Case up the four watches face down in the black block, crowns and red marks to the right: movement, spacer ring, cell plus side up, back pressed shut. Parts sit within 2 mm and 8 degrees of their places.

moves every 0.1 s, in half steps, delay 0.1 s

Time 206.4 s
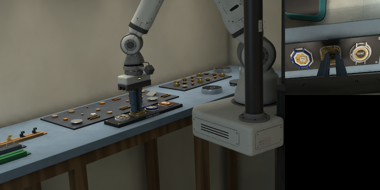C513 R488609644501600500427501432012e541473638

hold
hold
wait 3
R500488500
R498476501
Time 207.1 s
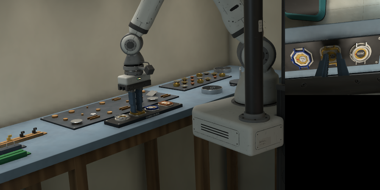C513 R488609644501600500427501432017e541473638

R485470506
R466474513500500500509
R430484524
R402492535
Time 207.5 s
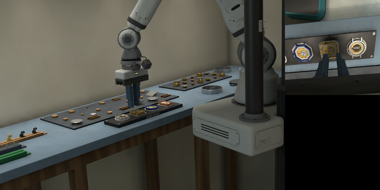C513 R485604645501600500427501432019e543472638

R385500541500498500500
R386508543
R396518537
R411526531
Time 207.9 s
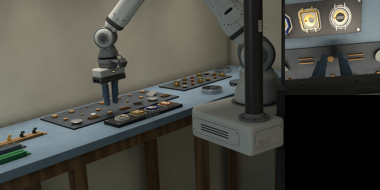C513 R464603653501600500427501431026e530481642

R436528522
R461526515
R483518506
R494510502
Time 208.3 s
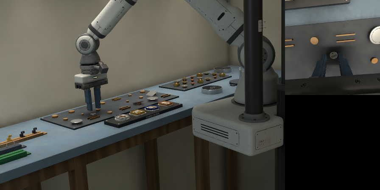C513 R450609658501600499427501431026e519490645

hold
hold
hold
R502506499
R500512500
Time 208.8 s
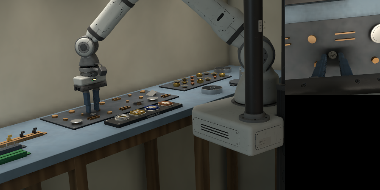C513 R449610658501600500427500431026e518491646

R500514500
R500510500
R502506499
R500504500
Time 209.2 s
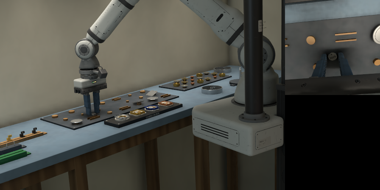C513 R449613658501600500427500431026e517492646

hold
hold
R500500500500500500492
hold
hold
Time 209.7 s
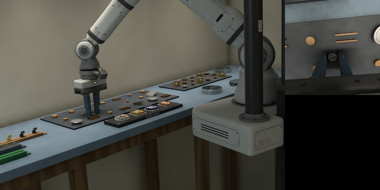C513 R449613658501600500427500431026e517492646

hold
hold
hold
R502484499
R503468497
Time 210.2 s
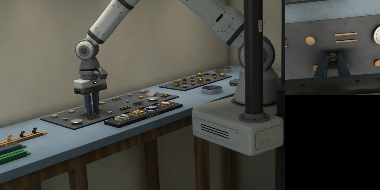C513 R449613658501600500427500431019e517492646

R511452489
R524450478
R548462456
R568480438
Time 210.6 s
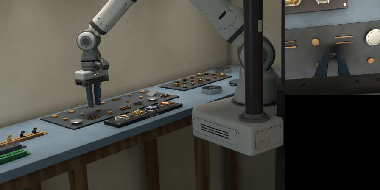C513 R452604655501600500427500431019e522487644

R579496425
R579504425
R573510434
R562514444
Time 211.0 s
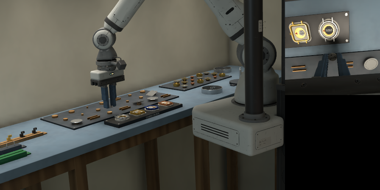C513 R468603640501600500427501431019e532479637

R545516460
R528514472
R512510487
R505506496
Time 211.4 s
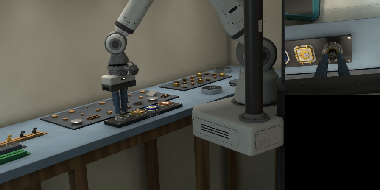C513 R476606633501600500427501431019e536476633

hold
hold
hold
R500504500
R500510500
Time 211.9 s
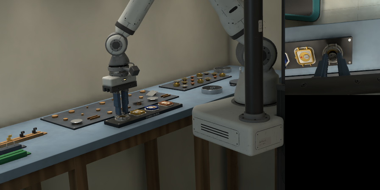C513 R476607633501600500427501431019e536476633

R500510500
R500508500
hold
R500502500
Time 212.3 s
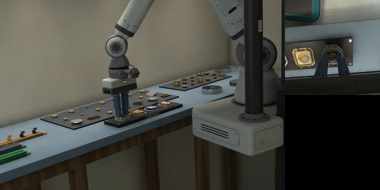C513 R476609633501600500427501431019e535477633

hold
hold
R500500500500500500505
hold
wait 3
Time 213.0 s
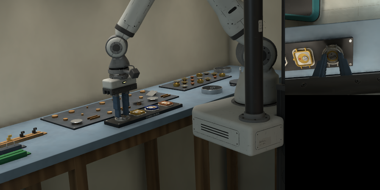C513 R476609633501600500427501431024e534477633

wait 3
R500488500
R504476505
R527478526
R553490549500500500476
R561502558
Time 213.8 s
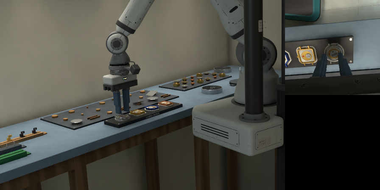C513 R478605634501600500427501431024e538475634

R553510550
R532512528
R512508510
hold
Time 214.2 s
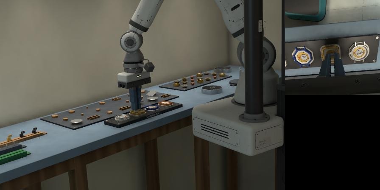C513 R489607644501600499427500431002e543473638

R500502500
R500500500500498500500
hold
hold
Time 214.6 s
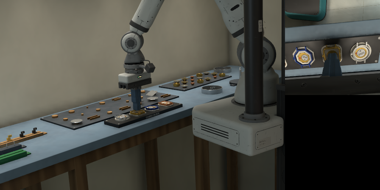C513 R489607644501600500428500431000e542473638

R500506500
R500510500
R500512500
R500508500
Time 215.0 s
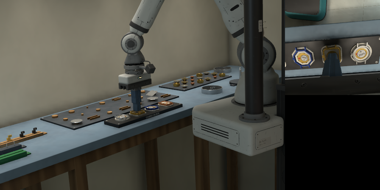C513 R489608644501600500428500431000e542473638

R500506500
R500506500
hold
hold
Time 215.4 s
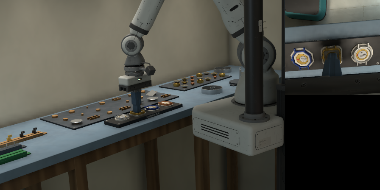C513 R489609644501600500428500431000e541474638

hold
R500490500
R501474502
R500466517497500499500
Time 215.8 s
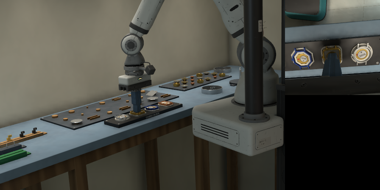C513 R489608644501600500428500431000e541473638

R500468539492500497537
R497478576485498493500
R495488607479496491500
R498498625477494490500
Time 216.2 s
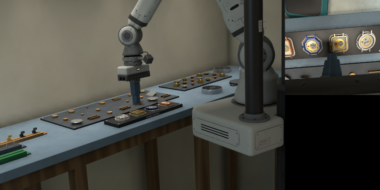C513 R488602655504600492429497430002e545472643

R499506622478494491500
R500514609480496493500
R500522592482496492500
R501524564487496494500
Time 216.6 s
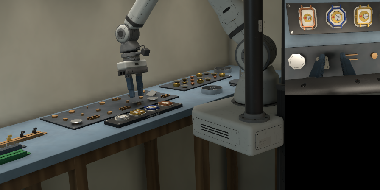C513 R488604678510597476430490429037e539478659

R501522538494498496500
R503514514
R501508502500500500500
hold
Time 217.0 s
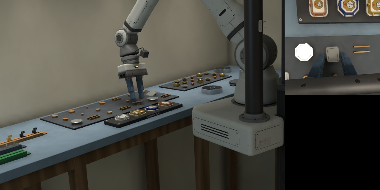C513 R489608685513595472431488428037e535484667

hold
hold
R501506497498500501500
R501512497496500501500
R501512497
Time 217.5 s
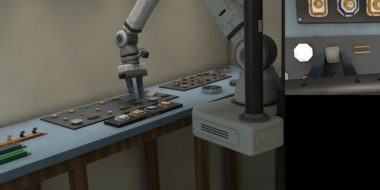C513 R489609685513595471431487428037e534484668

R501508497499500503500
R501506497499500503500
hold
R500502500
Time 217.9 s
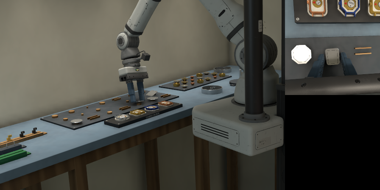C513 R489611684511595470431485429037e534485668

hold
R499500498500500500492
hold
hold
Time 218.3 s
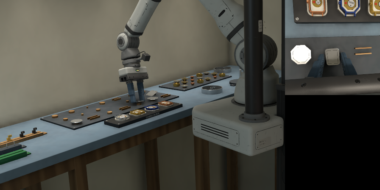C513 R489611684511595469431485429033e534485669

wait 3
R500484504
R499468509
R507458506503500501500
R519462495507502502500
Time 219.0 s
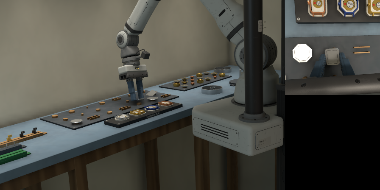C513 R489608685511595469431485429031e535484668

R544472475515504505500
R565484456522504507500
R576494448526504507500
R576502448526504507500
